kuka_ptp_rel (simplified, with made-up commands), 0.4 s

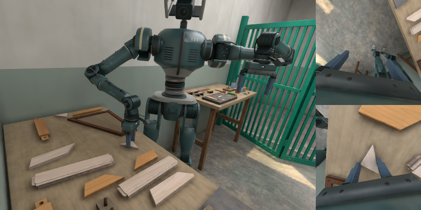R joints 38 47 -74 107 50 -78 -22, 353 -201 25, 0 0 -100, 99 -15 0, 47. L joints 92 85 -78 133 -80 100 -131, 304 328 335, 0 0 -100, 0 -100 0, 110. Torso joints 507. Base. Camera 1032 -48 487, -94 -5 -35, -8 99 9

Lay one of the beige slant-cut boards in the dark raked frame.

R: PTP_REL {A1 0.75, A2 1.03, A3 0.78, A4 2.55, A5 0.92, A6 -1.89, A7 1.20}
R: GRIP(40.9)
L: PTP_REL {A1 0.02, A2 0.10, A3 0.02, A4 0.07, A5 0.03, A6 0.00, A7 -0.02}
